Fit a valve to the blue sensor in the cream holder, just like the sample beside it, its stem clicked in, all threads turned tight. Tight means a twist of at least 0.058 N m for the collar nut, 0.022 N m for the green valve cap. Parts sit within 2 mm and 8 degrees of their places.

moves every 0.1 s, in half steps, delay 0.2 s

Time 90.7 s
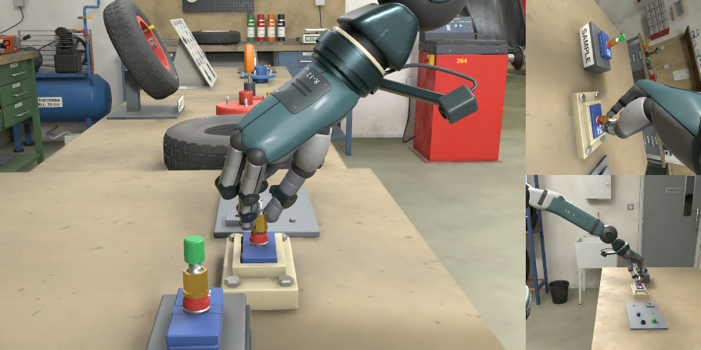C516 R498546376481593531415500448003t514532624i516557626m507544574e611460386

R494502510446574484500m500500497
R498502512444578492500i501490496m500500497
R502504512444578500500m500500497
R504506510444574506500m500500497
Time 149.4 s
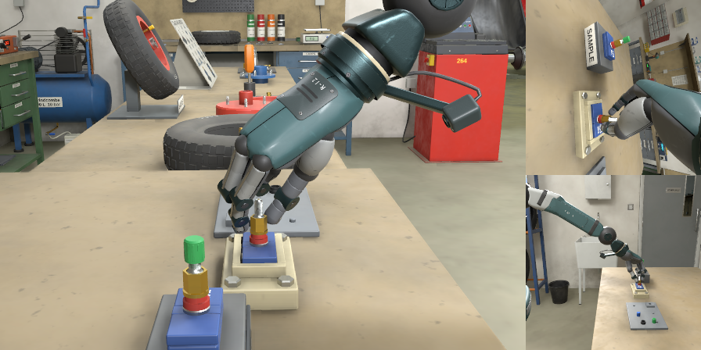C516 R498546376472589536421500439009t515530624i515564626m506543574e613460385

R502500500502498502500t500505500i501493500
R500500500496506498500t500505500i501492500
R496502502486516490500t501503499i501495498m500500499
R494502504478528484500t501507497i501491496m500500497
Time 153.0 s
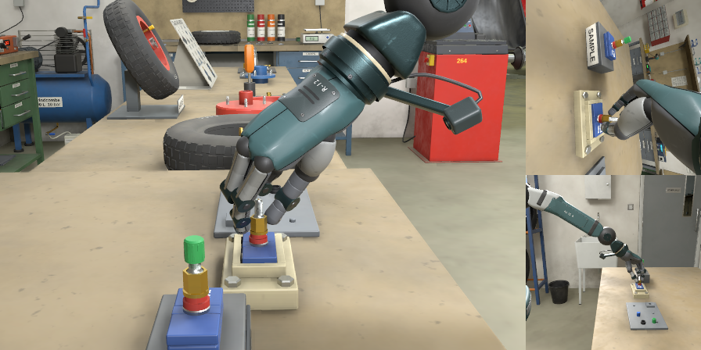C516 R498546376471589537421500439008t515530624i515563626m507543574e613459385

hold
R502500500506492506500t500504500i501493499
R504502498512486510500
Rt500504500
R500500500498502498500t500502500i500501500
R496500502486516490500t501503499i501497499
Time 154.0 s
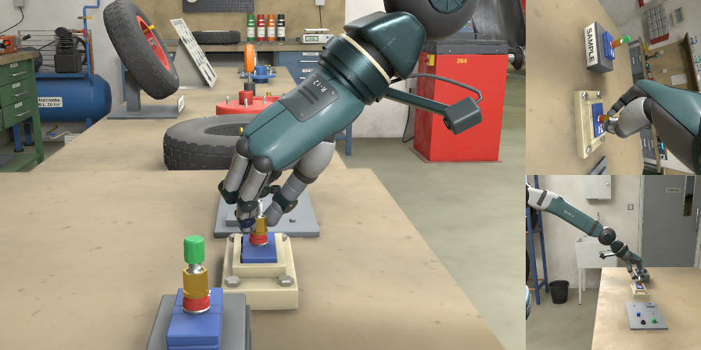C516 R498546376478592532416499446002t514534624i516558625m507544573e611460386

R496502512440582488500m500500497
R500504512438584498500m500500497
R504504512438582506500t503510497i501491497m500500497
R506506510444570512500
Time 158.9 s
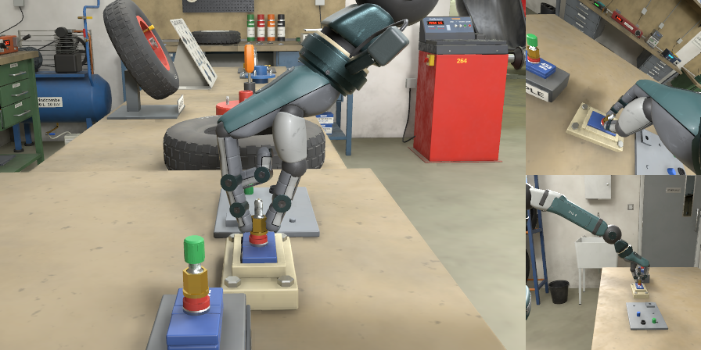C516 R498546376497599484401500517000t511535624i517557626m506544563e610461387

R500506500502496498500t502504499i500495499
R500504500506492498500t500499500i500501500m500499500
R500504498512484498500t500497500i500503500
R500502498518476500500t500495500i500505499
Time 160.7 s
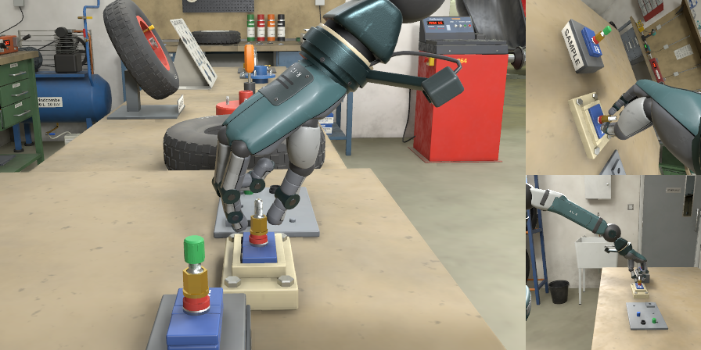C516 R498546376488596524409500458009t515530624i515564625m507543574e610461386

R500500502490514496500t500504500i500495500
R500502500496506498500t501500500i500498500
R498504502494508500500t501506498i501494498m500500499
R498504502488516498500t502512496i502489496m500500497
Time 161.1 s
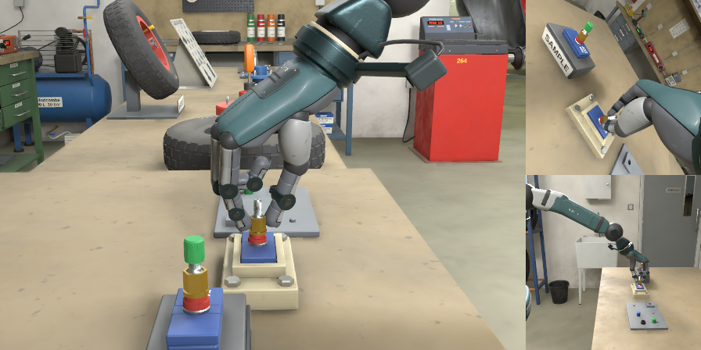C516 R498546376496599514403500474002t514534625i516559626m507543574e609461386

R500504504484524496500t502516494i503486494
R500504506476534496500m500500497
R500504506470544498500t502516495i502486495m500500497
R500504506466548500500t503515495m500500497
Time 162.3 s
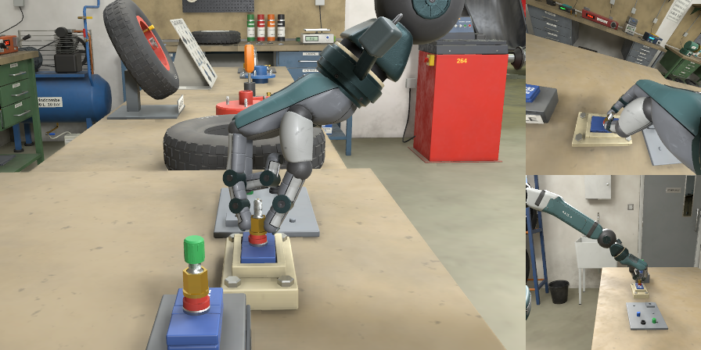C516 R498546377482592464410500545000t511536624i516558625m507543566e613459388

R500506502500500500500
hold
hold
R500504502504496498500t507511497i501489496
R498504500506492496500t502504499i500496499
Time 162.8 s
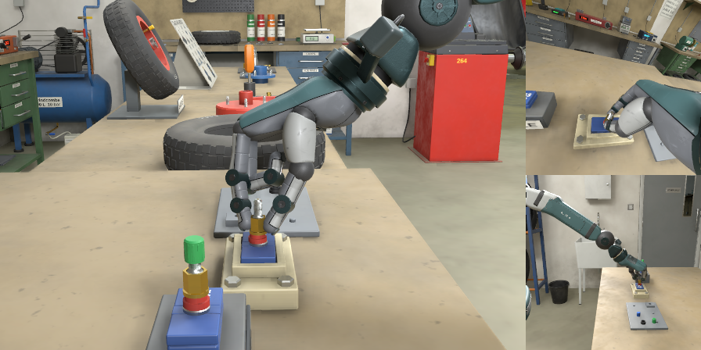C516 R498547377481591463411500546000t512536624i516558625m507544563e613459388

R498502500512488494500t500499500i500501500
R498500498518478492500t500497500i500503500
R496496494534458490500t500496500i500504500
R496492492548438490500
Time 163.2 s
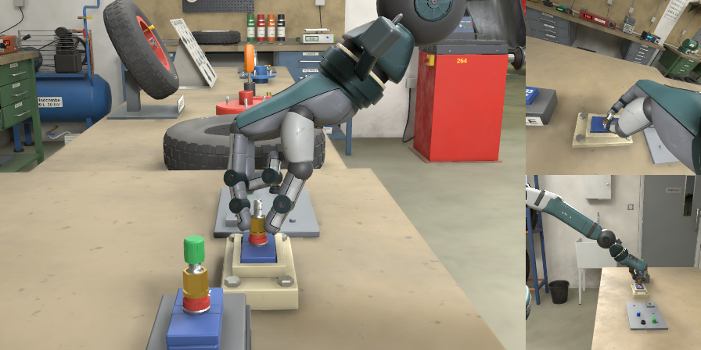C516 R498547377486594468408500540002t512534624i516560626m507544563e612460388

R496492492552432494500t501498500m500500502
R498496492546438498500t502499500i499501500m500498504
R500498492528460500500t503499501m500499507
Rm500500504
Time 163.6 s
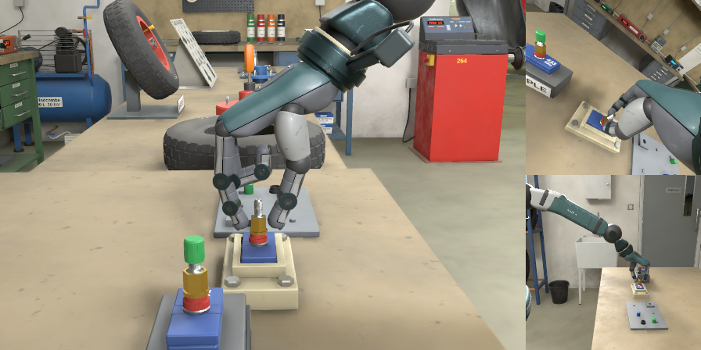C516 R498546377499600497400499498007t512531624i516563626m507544564e609461387

Rm500500503
Rt501500500m499500502
R500500500
Rm500500502
Rm500500502
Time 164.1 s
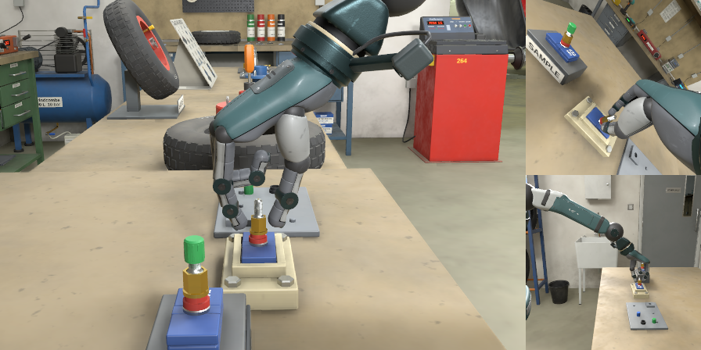C516 R498546376499600505401500487008t515530624i515563626m506543571e609461386

Rm500500502
Rm500500502
hold
R500496500t500497500i500503500m500501502
R500478502
R500458508500502500500
R498456538500506500500
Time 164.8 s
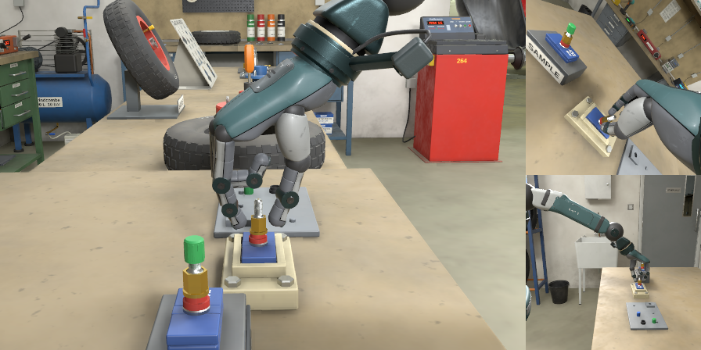C516 R498544376499600505401500487011t515528625i515565626m506543574e609461386

R496468570502512500500
R494486592502514500500
R492500598502516500500
R494510602502516500500
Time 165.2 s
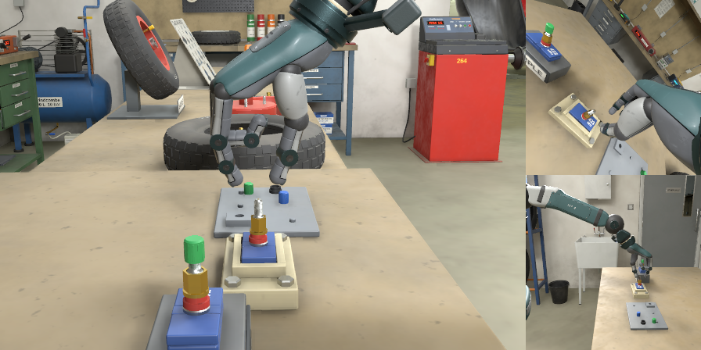C516 R497537388499600506400500494013t515527625i515566626m506544574e611460389

R494514604502516500500
R494514606502516500500
R494514604502516500500
R494516604504516500500
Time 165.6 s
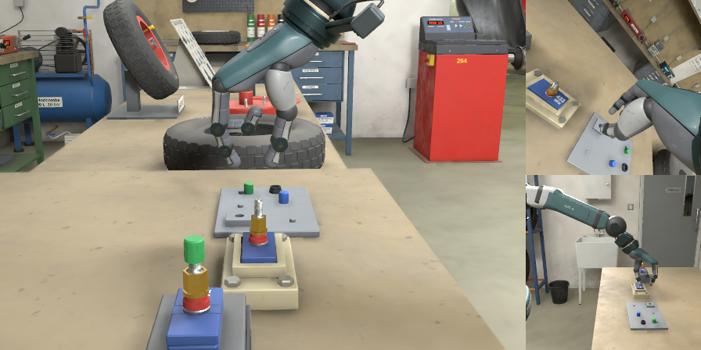C516 R496539409500600507400500506013t515527625i515566626m506544574e608461394

R494514602504514500500
R496514590502512500500
R496510576502510500500
R498506556502508500500
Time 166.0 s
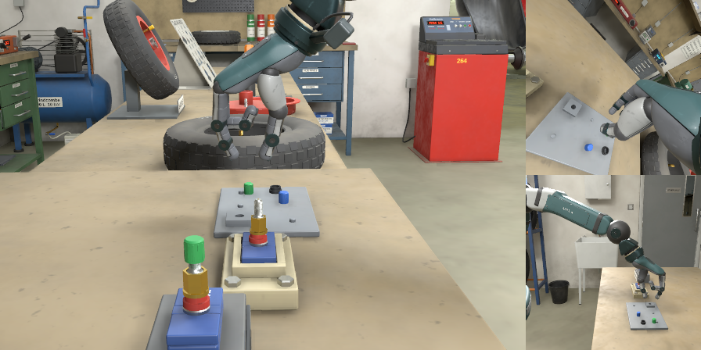C516 R495543429502600509401500516013t515527625i515566626m506544574e604464400

R500504538
R500504520
hold
hold
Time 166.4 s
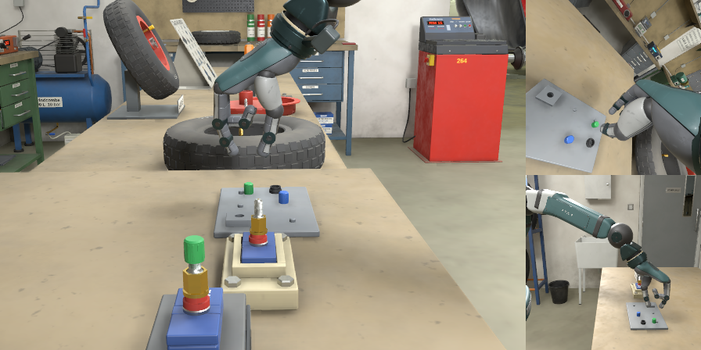C516 R494544437502600510402500520013t515527625i515566626m506544574e602466402

R502498502
hold
hold
hold
R500516500
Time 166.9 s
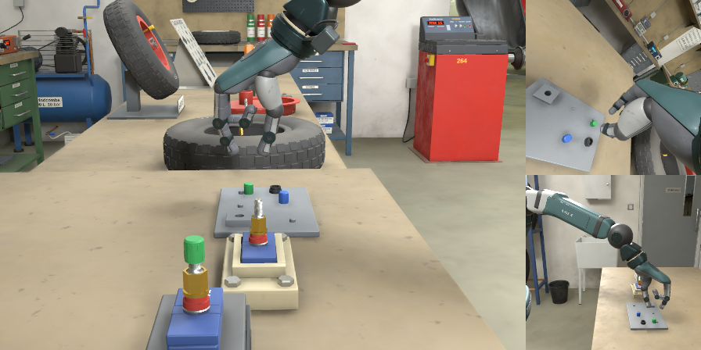C516 R494544438502599510402500520013t515527625i515566626m506544574e602465403

R500534502500502500500
R500552502
R500558502
R500542500
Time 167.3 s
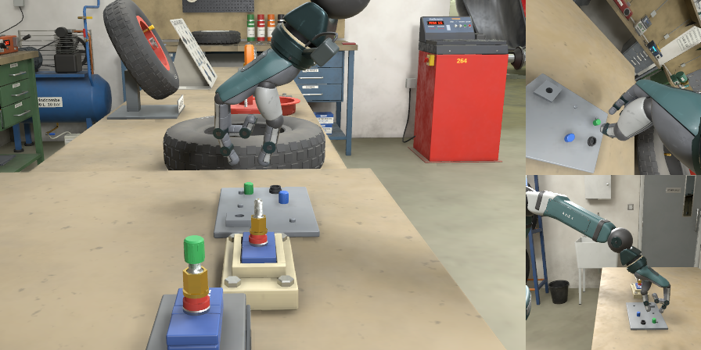C516 R494550438502600510402500521013t515527625i515566626m506544574e600467403

R500520500
hold
R500502500500500500500
hold
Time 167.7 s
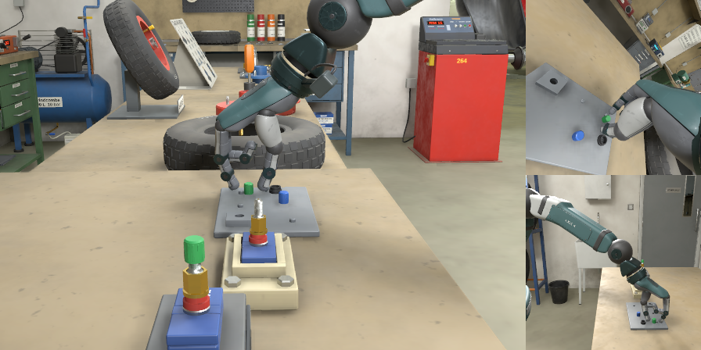C516 R494556438502600510402500521013t515527625i515566626m506544574e599468404

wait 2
Rt500506500i500494500
hold
Rt500506500i500494500
Rt500505500i501493500
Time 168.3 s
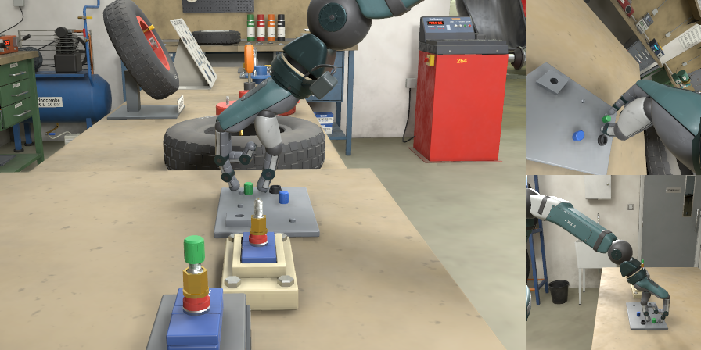C516 R494556438502600510402500521007t515531625i515562626m506544574e599468404

Rt500505500i501494500
Rt500505500i501493500
Rt501503499i501495498
Rt501506498i501491497m500500498
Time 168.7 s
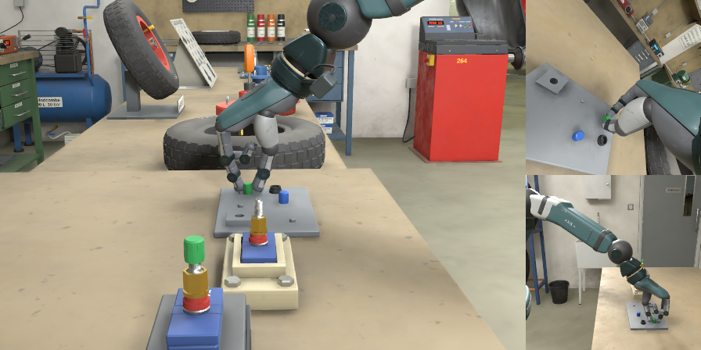C516 R494555438502600510402500521001t515535625i516558627m506544574e599468404

Rt501510496i502488495m500500497
Rt501512496m500500497
Rt501512496i502488496m500500497
R502498500m500500497
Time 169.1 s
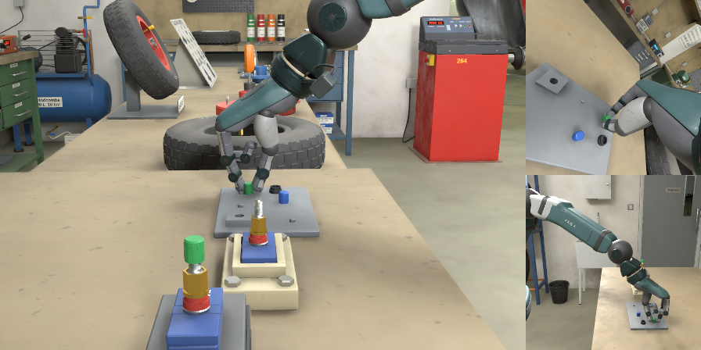C516 R494556438502600510402500521000t515535624i516556626m506544572e599468404

R502492500i502488496m500500497
R500488500m500500497
R500478496
R500464490500498500500m500500497
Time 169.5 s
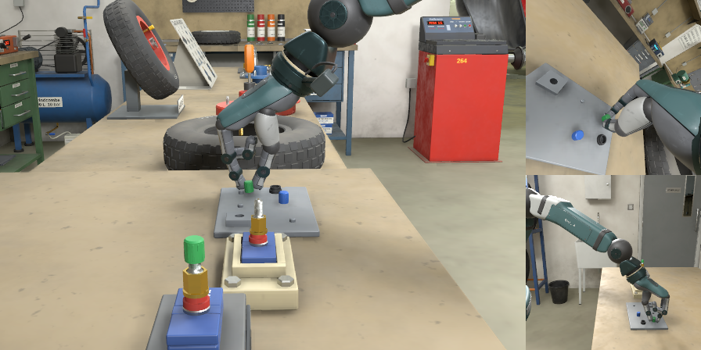C516 R494554438502600510402500521000t515536624i516556626m506544568e599467404

R502456470500494500500
R504460438500490500500
R504468412500484500500t502511497m500500497
R506470402500482500500
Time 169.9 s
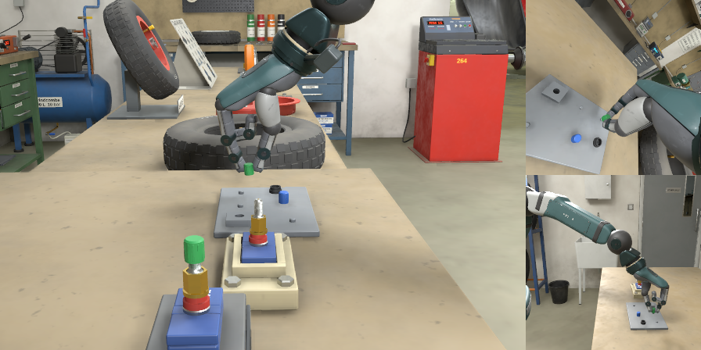C516 R495547432502600510401500517000t515536624i516556626m507544566e603465401

R506472402500482500500
R504474402500482500500
R504476400498482500500
R506474400498482500500
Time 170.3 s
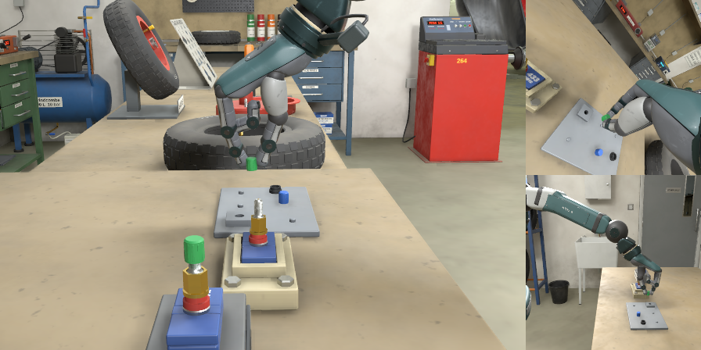C516 R496541412500599510400500504000t515536624i516556626m507544563e608462395

R506476400498482500500
R506482398500480500500
R504492404500482498500
R504500416500484498500
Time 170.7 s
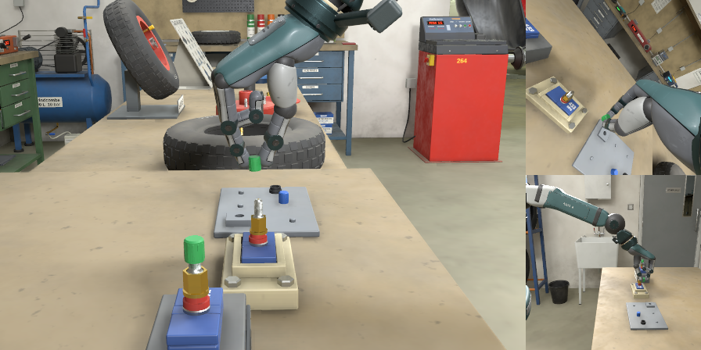C516 R497536392499599510400500490000t515536624i516556626m507544563e611460390

R504502436498488500500
R502502452498492500500
R502502470
R500502484500498500500
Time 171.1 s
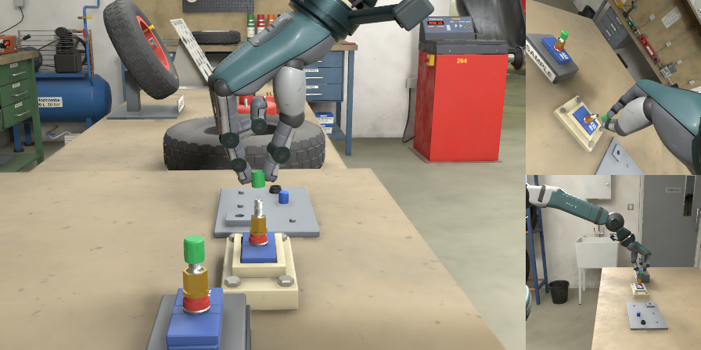C516 R498536378498599510402500481000t515536624i516556626m507544563e611460387

hold
hold
hold
hold
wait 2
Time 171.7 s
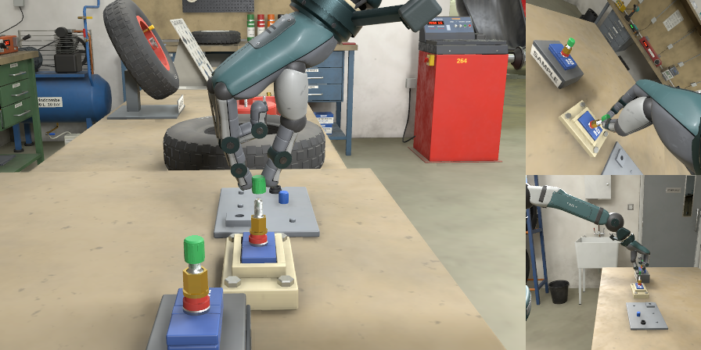C516 R498536376498600510402500480000t515536624i516556626m507544563e611460386

R500504506498502502500
R500508508496506502500
R502510508
R500510504
R500508500
R500506500
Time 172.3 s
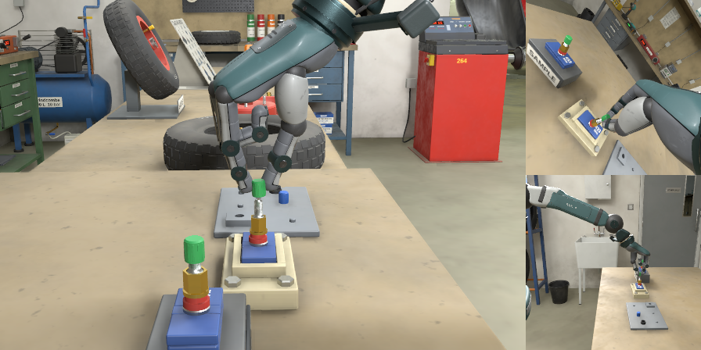C516 R498538377498600508401499483000t515536624i516556626m507544563e611460387

R500506500
R500508500
R500508500
Rt501506498i501494498m500501499
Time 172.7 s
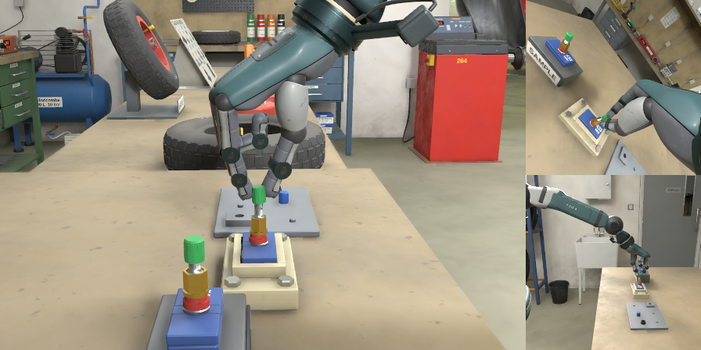C516 R498539377498600508401499483000t515536624i516556626m507544563e611460387

R500502500t500501500i500499500m500501501
Rt500501501i500500501m500499511
Ri500499501
Rt500503501i500502501
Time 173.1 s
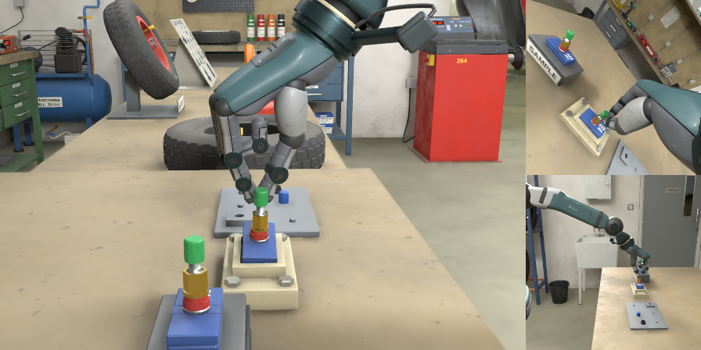C516 R498540377498600508401499483000t515540624i517552625m507545563e611460387

R500500500498502500500t500501499i500498499
R500502502492512498500t500503498i501495498m500500499
R500502504482526496500t500505498i501495498m500500497
R502504506468546498500t500505499i500498499
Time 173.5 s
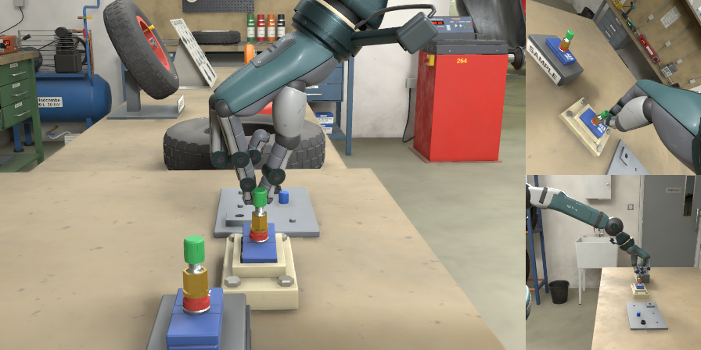C516 R498540377498600507401499484000t515540625i517551625m507543574e611460387

R504504508454562502500t500507499
R508506508448568510500t501505499
R508506510448566516500t501505499i500501500m500500501
R508506508452556518500t501504499i499502501m500500502
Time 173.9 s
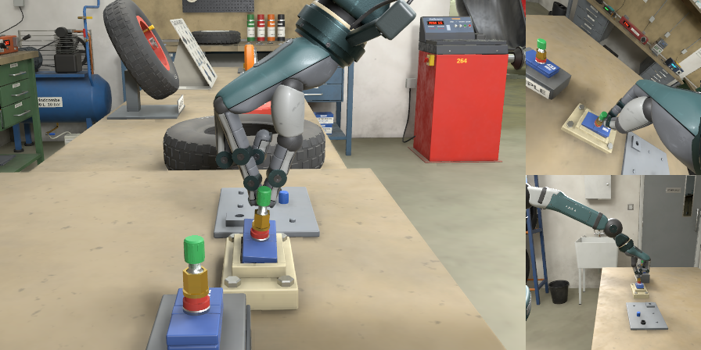C516 R498541377496598482402499520000t514539625i517548625m507543571e613459388

R508506506460544518500
R506504504476524514500m500500502
Rt502507498i501497499
R500500500498502500500t502508498i501496499m500500499
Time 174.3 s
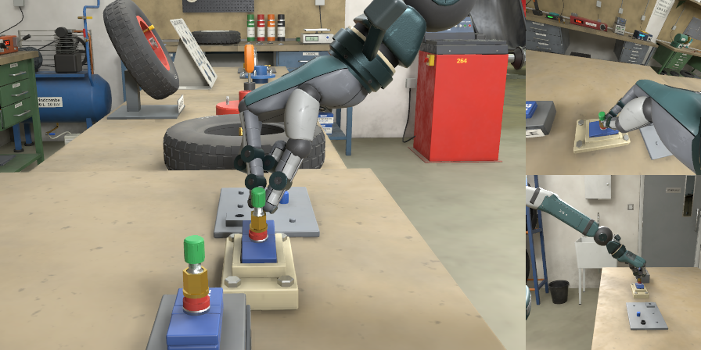C516 R499542378473586457416500554000t514539625i517551625m507543573e618458388

Rt502507499m500500498
Rt501505499i500499500
Rt501506499i500497499
R498500500
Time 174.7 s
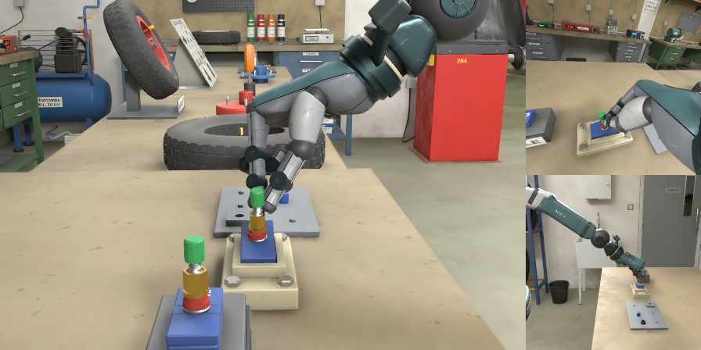C516 R499542378471585456417500556000t514540625i517551625m507543572e618458388

R496500496504496498500t502502499i499500500m500500501
R494498494508492496500t502495499i499507500m500500502
R494496494512488494500t501491499i498512500m500500503
R494496494520480490500t501490500i499511500
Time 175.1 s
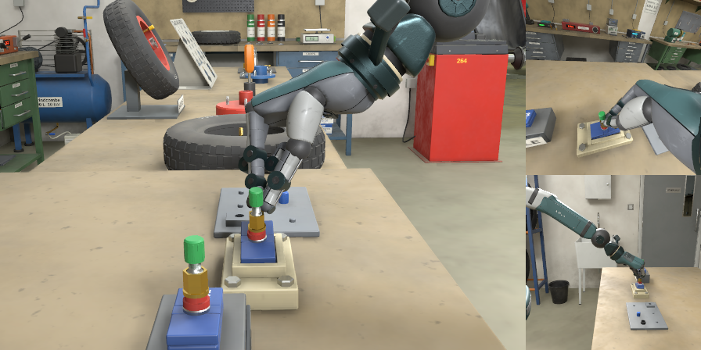C516 R499542377472586457416500554000t514540625i516552626m507543572e617458388

R494494492540456484500t500492500i499507500
R492492490560430480500t501496500
R494492488568414486500t500499500
R498494486568408496500
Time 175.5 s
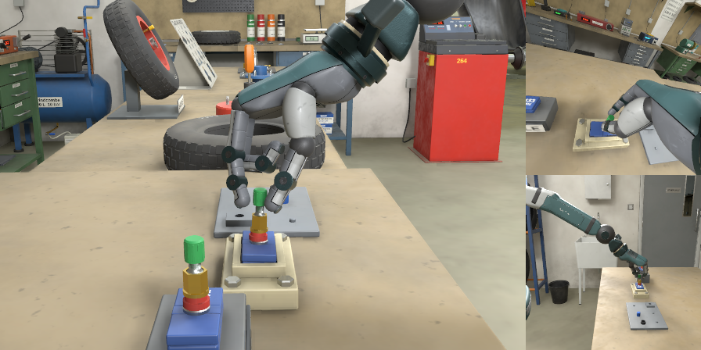C516 R498541377489596473405499533007t515530625i515562626m507543575e613459387

R504496486568408510500
R506498486566410520500
R510502490562420528500
R510504492554434532500
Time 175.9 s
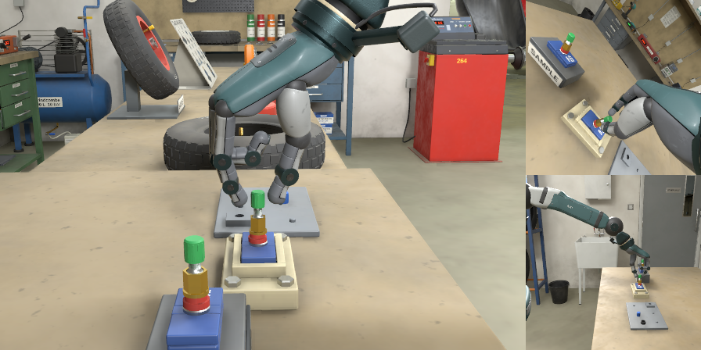C516 R498540376492598518406498467008t515530625i515562626m507543575e612460386

R508502496534460522500
hold
hold
hold
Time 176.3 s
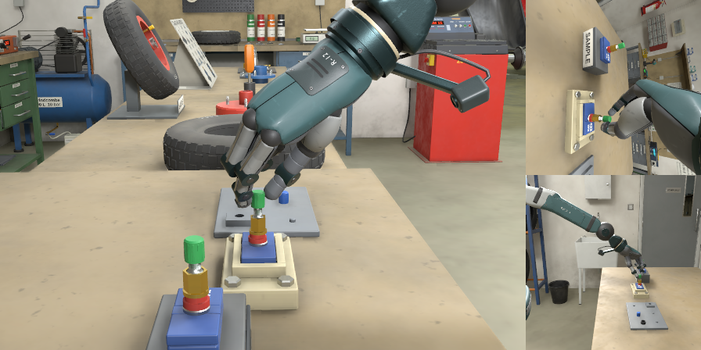C516 R498540376464584540426500433008t515530625i515562626m507543575e617458386

hold
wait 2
R500502500502498504500t500506500i500495500
R500502500504496504500
R500500500502498502500t500506500i501494500
